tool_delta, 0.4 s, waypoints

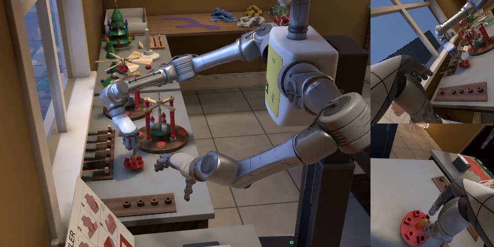R -230 921 1536, 0 100 0, 61 0 -80, 9, tips 16 32 133, 17 68 135, 7 47 80, -11 44 70. L -38 763 1087, -28 91 31, 60 42 -68, 104, tips 9 10 133, 25 -112 135, 6 -113 135, -11 -113 131. Base. Camera 1015, -1 47 89, 100 2 0

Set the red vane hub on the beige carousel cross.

R500499500500500500504t499497501i499503501m500500500r500500501 L500500500500500500500 B500500500
